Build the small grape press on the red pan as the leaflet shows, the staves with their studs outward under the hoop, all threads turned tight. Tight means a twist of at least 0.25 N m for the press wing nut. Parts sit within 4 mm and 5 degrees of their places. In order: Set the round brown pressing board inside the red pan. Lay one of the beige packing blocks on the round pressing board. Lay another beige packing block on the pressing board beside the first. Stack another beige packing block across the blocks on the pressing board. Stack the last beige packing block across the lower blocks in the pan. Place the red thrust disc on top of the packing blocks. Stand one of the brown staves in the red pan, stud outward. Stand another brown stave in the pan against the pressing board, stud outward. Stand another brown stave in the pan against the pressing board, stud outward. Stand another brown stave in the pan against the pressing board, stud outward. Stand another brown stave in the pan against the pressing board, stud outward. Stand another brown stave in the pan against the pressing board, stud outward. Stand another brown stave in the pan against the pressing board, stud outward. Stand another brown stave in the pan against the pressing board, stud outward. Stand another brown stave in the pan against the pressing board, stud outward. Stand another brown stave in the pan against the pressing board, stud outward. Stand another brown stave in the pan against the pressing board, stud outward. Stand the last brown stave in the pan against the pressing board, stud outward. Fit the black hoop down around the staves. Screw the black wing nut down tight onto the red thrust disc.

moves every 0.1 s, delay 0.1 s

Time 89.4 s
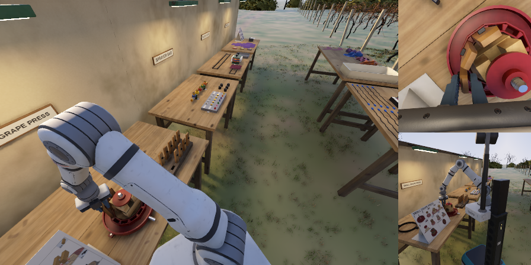C542 R392679316501600499579500562019e446547298

R500482501500499500500
R503471505500496501500
R508466511500491500505
R515472523500483500500
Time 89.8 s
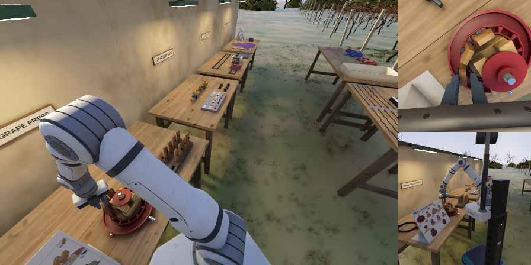C542 R393671318500600499576500565019e450543297

R520482533501475500500
R525492540501470500500
R526497542500467499500
R527500543500466499500
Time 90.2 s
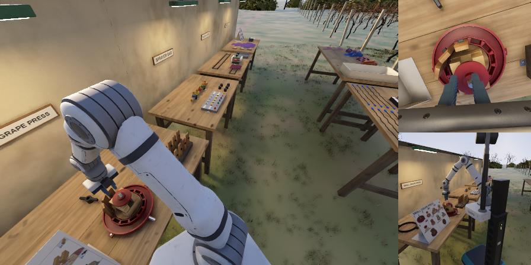C542 R402664331500600500549500587024e458538301

R526500543501466500500
R527500543501467500500
R527500543501467500500
R526500543501467500500
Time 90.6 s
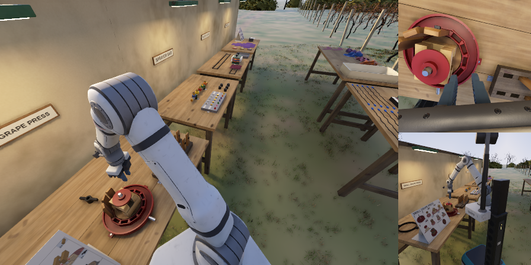C542 R412664349500600500503500600024e464538310

R526500543501466500500
R527500542500466499500
R527501542500467499500
R526500543501467500500
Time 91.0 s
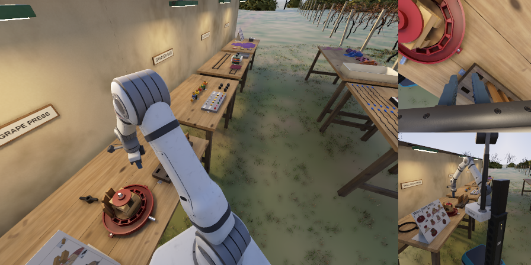C542 R423664367500600500457500590024e469539319

R527500543501467500500
R527500543501466500500
R526502541501467500500
R522507535500472499500
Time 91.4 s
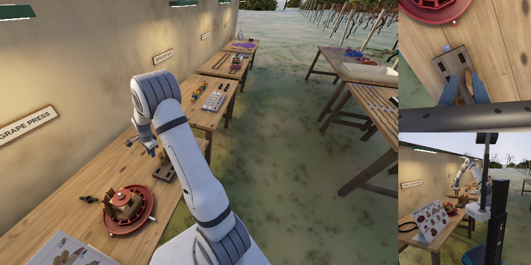C542 R434664384499600500420500561024e474542328

R517514527500479499500
R509518516501487500500
R504519507501494500500
R501512501
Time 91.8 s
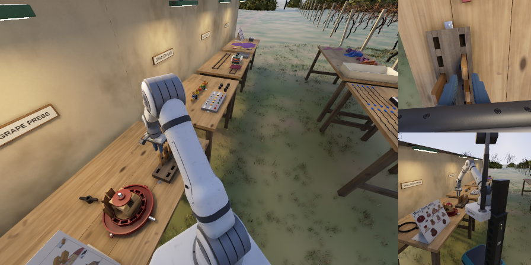C542 R440670394500600500407500538024e476547335

hold
hold
hold
hold
R500509500
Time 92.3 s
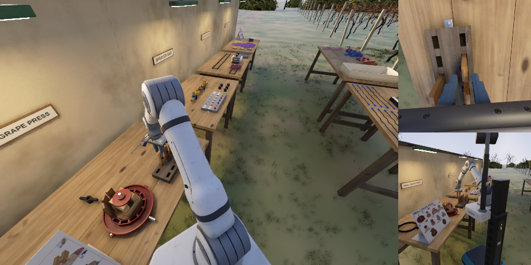C542 R440672394500600500407500537024e476549337

R500517500
R500522500499500500500
R500519501
R501511500
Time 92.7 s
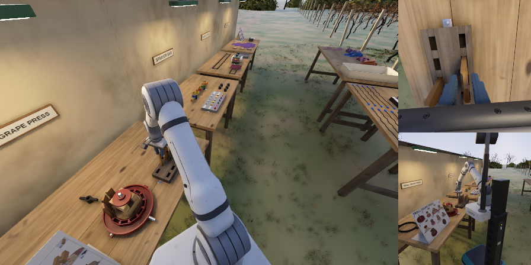C542 R440679394500600500407500537024e474552339

R500503500
hold
R500500500500500500476
hold
hold
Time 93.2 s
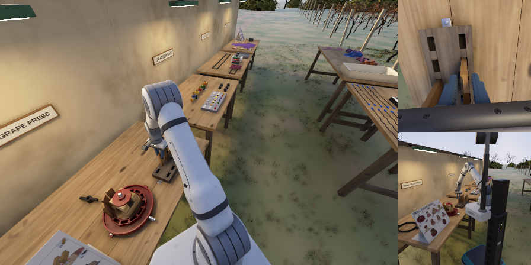C542 R440681394500600500407500537024e474553341

hold
hold
hold
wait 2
R500491499
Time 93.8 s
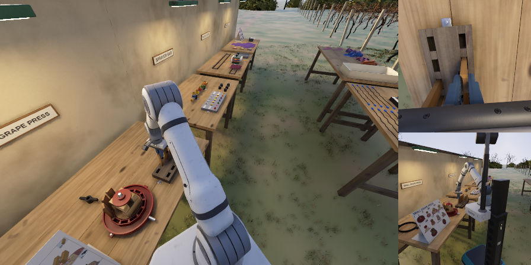C542 R440681394500600500407500537011e474554341

R500479499
R499463496500502500500
R496454491500505500500
R489456478500512500500
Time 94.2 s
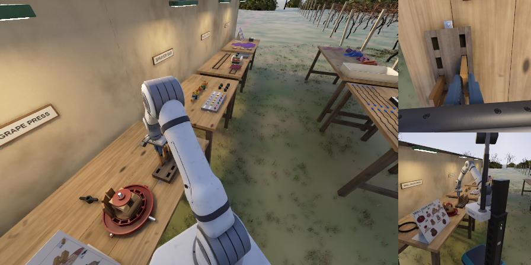C542 R440671393500600500408500539011e475549337

R483464464500519500500
R479471454500524500500
R477474450500526500500
R476475449499527500500
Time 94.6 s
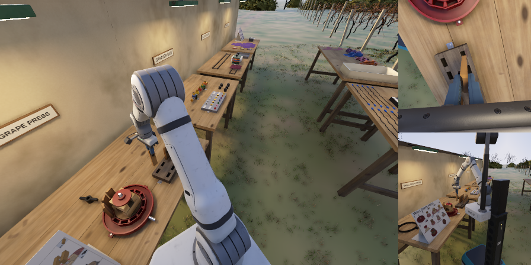C542 R433656378500600501422500563011e477538324

R475476449499527500500
R475476449499527500500
R476475449500527500500
R476475449500528501500
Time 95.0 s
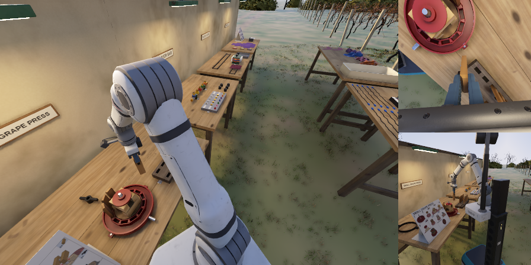C542 R423646357501600500451500587011e477531310

R476476449499528501500
R475480448499528500500
R475485447499528500500
R474492446499529500500
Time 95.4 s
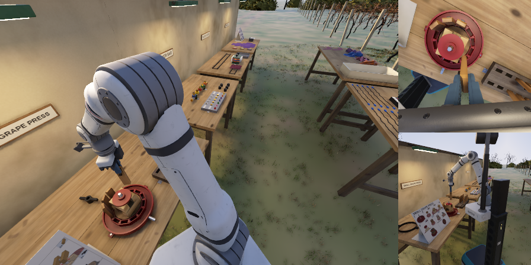C542 R413637336501600501489499599011e478526297

R475497447499529501500
R476504452499526500500
R480509459499522500500
R486515473499515500500
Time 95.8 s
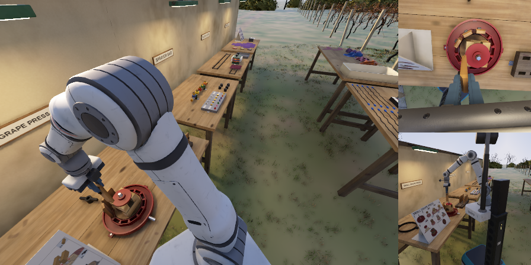C542 R403637316501600500527499596011e475525289

R493517486500508501500
R498512496500503501500
hold
hold
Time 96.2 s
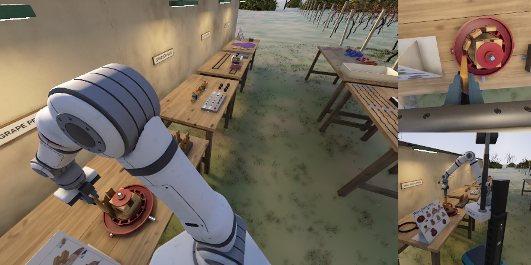C542 R400642310500600500537500593011e471527288

hold
R500500500
R500501500
R500509500
R499519500
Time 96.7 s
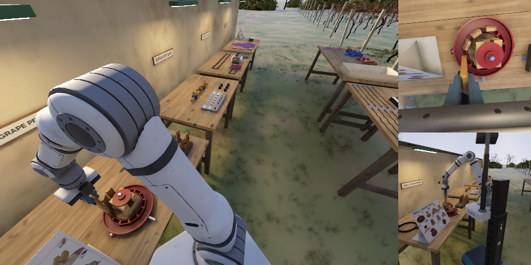C542 R400643310500600500537500593011e471527288

R499534500500500499500
R500546500
R500551500
R500548500
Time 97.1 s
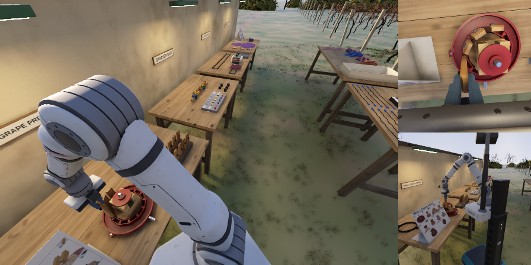C542 R400658310501600500537499593011e463531290

R501537500
R501525500
R500517500
R500516500
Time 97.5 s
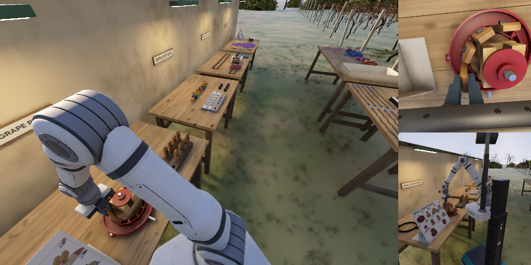C542 R400672310501600500537500593011e454538293

R500516500
R500515500
R500509500
hold
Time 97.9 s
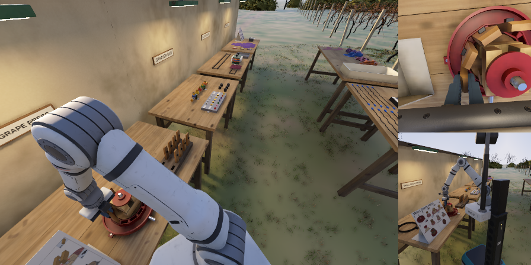C542 R400678310501600500537500593011e450542294

hold
R500501500500500500510
R500501500500500500508
hold
hold
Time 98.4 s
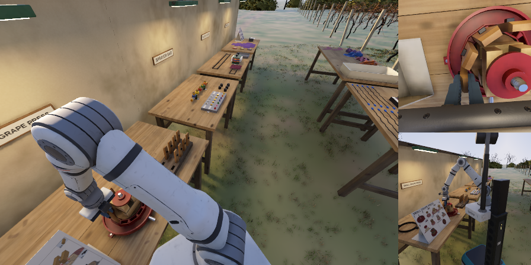C542 R400679310501600500537500593015e450542294

hold
hold
hold
hold
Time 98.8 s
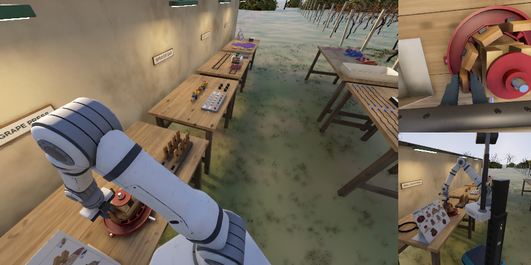C542 R400679310501600500537500593019e450543294

hold
hold
hold
hold
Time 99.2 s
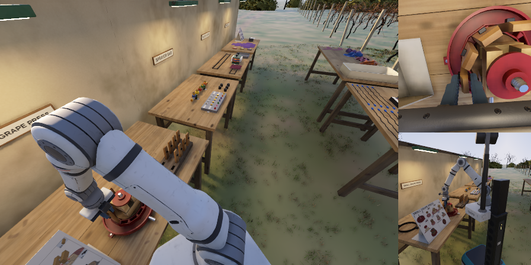C542 R400679310501600500537500593019e450543294

R501491500
R501482501
R504471506500497500500
R509466513500493500505
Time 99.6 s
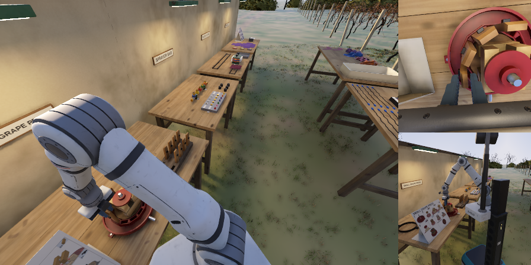C542 R400674310501600500537500593019e452541294

R519472527500487500500
R527483538500481500500
R533493546500477500500
R534498549500476500500
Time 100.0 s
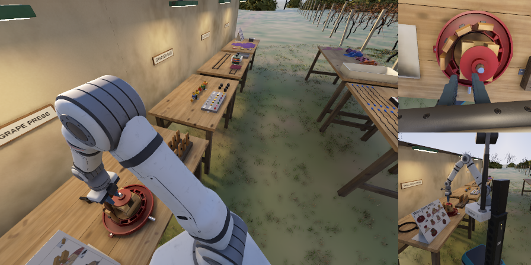C542 R409664322500600500516500599024e462534297

R535500550500475500500
R534500550501475499500
R534500550501475499500
R534500549501475500500
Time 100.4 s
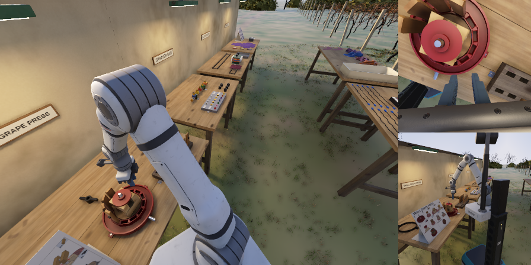C542 R423664343500600500482500598024e469533306

R535501550501475500500
R535501550501475500500
R535500549501475499500
R534500549501475499500
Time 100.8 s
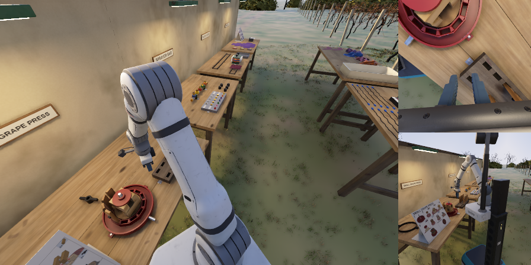C542 R437664363500600500449500586024e476534316

R534500550501475499500
R534500550500475500500
R535500550500475500500
R534502548501475500500
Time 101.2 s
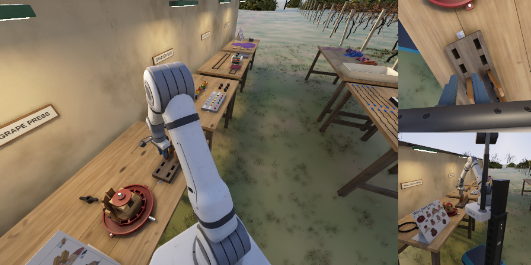C542 R451664383500600499422500563024e483537327

R528508541501479500500
R522514531501484499500
R513518518500490499500
R506518508500495500500
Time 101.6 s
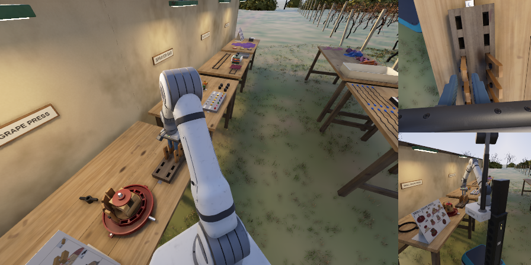C542 R462668399500600500408500539024e488543337

R501512502
R500505501501500500500
R500500500
hold
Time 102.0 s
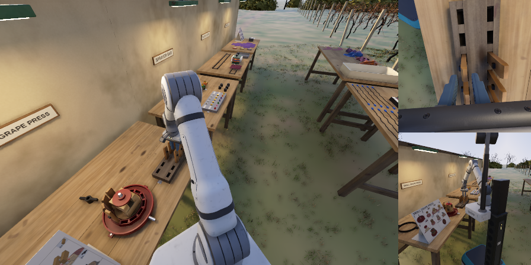C542 R463673400500600500407500537024e487546340

hold
hold
R500508500
R500517500
R500522500
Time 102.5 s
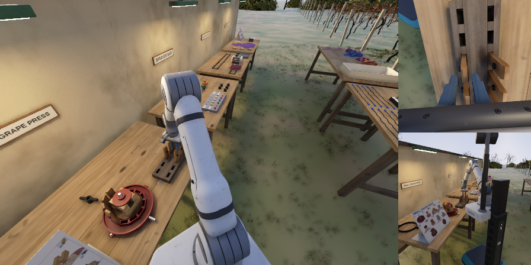C542 R463675400500600500407500537024e487547341

R500519500
R500511499
hold
hold
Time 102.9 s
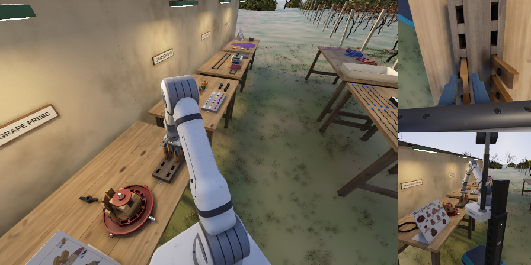C542 R463681400500600500407500537024e486551344

R500500500500500500476
hold
hold
hold
hold
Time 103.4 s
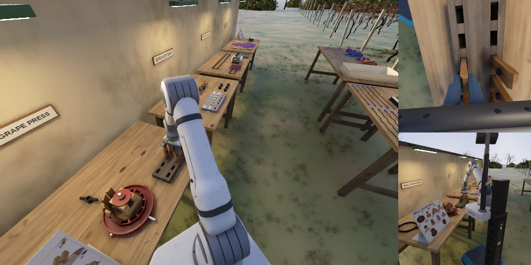C542 R463681400500600500407500537012e486551344

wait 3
R500491500
R500481499
R499466497500501500500
R497457492500502500500
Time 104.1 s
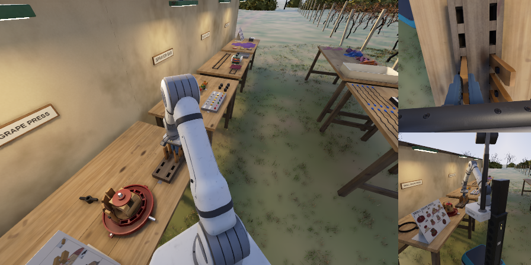C542 R463678400500600500407500537011e486549342

R489460482500506500500
R482470469499510500500
R475479457499514500500
R471482451500516500500
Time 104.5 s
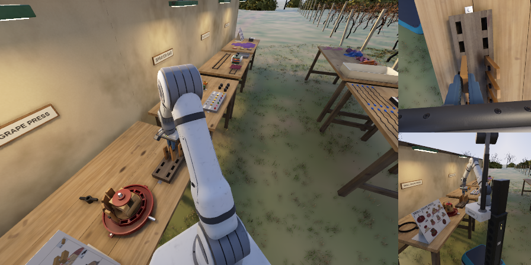C542 R459663393500600500410500545011e487539332

R470483448500517500500
R470484448500517500500
R471484449499517500500
R470484449499517500500
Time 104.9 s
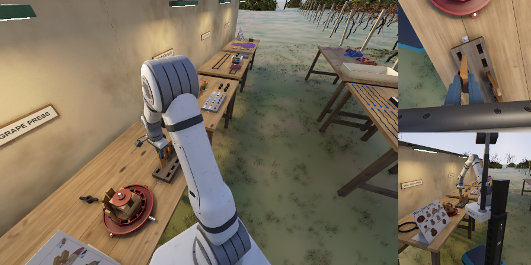C542 R447655373500600501423500564011e484531317

R470484448499517500500
R470484448500517500500
R470484448499517501500
R470484448499517501500
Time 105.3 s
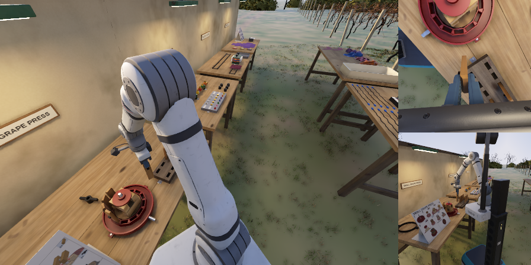C542 R433648349501600501444500583011e483525301

R470484448499517500500
R469484449500517500500
R469484449499517500500
R470485450499516500500
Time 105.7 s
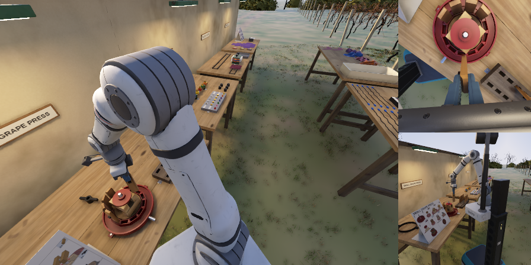C542 R422642330501600501463500593011e483523293

R474491456499514500500
R479499464499512500500
R486508477499508501500
R492513488500504501500
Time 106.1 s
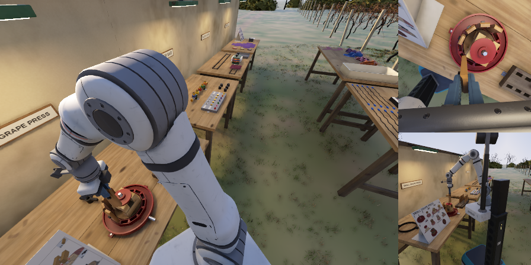C542 R412639312501600500482500598011e480523287

R497510496
R499504499500500500500
R500500500
hold
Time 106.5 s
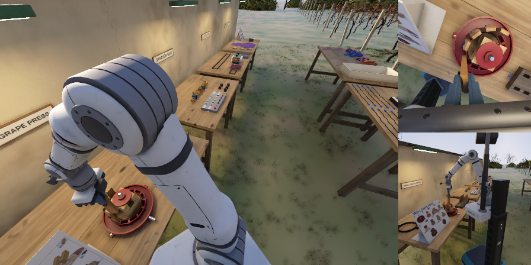C542 R410642309501600500486500599011e478524286

R500501500
R500508500
R500519500
R500534500
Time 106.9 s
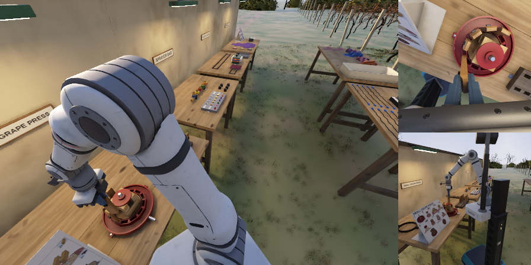C542 R410645309501600500486500599011e477524287

R500546500
R501551500
R500548500
R501537500
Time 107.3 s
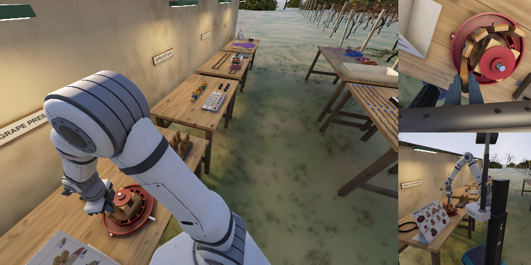C542 R410663309501600500486500599011e466530290

R501525500
R500517500
R500516500
R500516500
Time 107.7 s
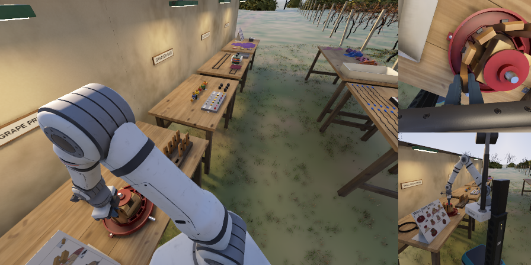C542 R410674309501600500486500599011e458536293

R500515500
R500508500
hold
hold
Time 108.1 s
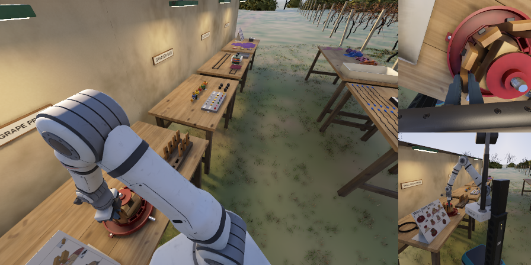C542 R410678309501600500486500599011e454539294

R500501500500500500510
R500501500500500500508
hold
hold
hold
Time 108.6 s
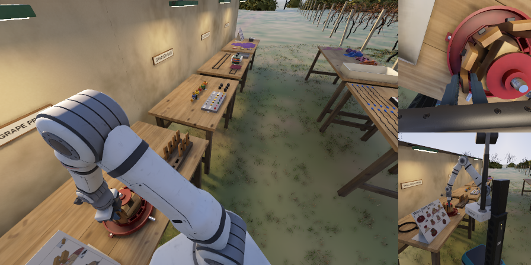C542 R410679309501600500486500599019e454539294

hold
R500499500
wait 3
R500491500
R501481501
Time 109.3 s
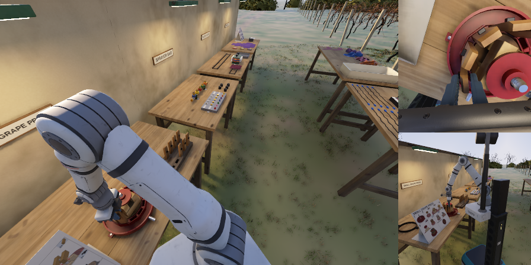C542 R410679309501600500486500599019e454539294

R503470508500498500500
R507466517500495500505
R512473534500490500500
R518484548500485500500
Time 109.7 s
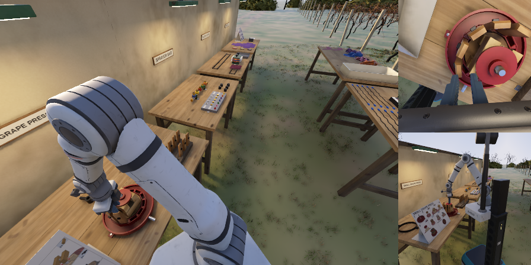C542 R412667314500600500481500598023e462533294

R520493558500482499500
R521498560500482499500
R522500560501482500500
R523501560501481500500
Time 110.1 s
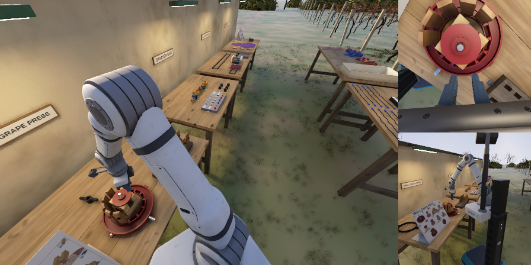C542 R420664337501600499458501591024e468532303

R523501561501481500500
R522501561500481500500
R521500561501482500500
R522500560501482500500
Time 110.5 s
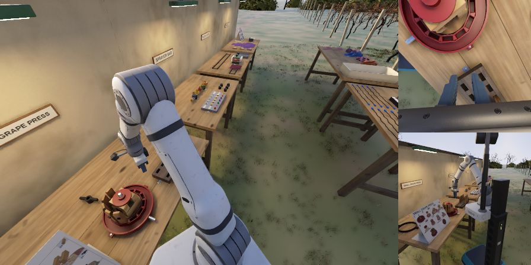C542 R429664362500600499435501576024e472535315

R522501560501481500500
R522501560501481500500
R522501561501481499500
R521501559501482500500
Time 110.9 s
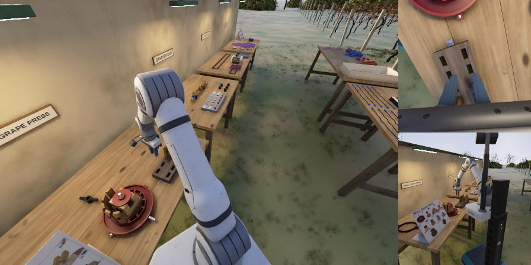C542 R438664386500600500417500556024e476541328

R518507550500485500500
R514514539500488500500
R508519523501492500500
R504519511501496500500
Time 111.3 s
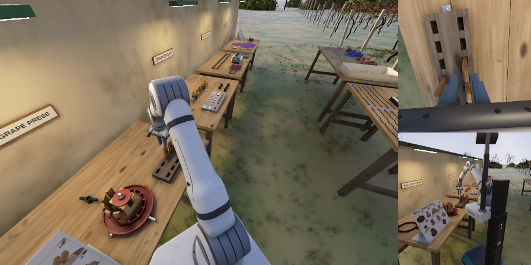C542 R445668405500600499408500538024e479550340

R501512503
hold
hold
hold
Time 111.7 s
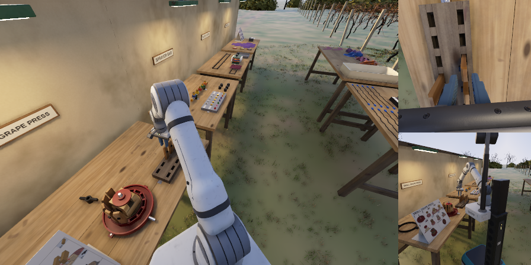C542 R445672407500600500407500537024e479554343

hold
R501509500
R501518500
R501522500
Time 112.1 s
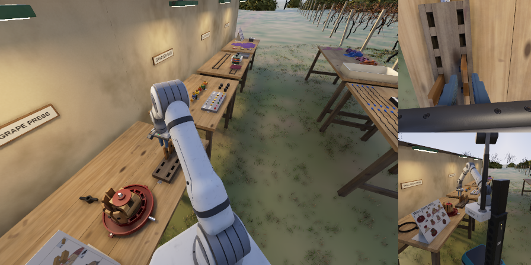C542 R446676407500600500407500537024e478555345

R500519500500501500500
R500511500
R500504500
hold
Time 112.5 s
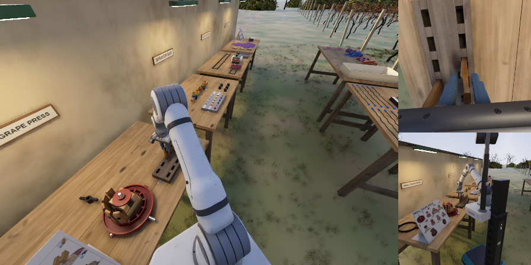C542 R446681407500600500407500538024e477558347

R500500499500500500476
hold
hold
hold
hold
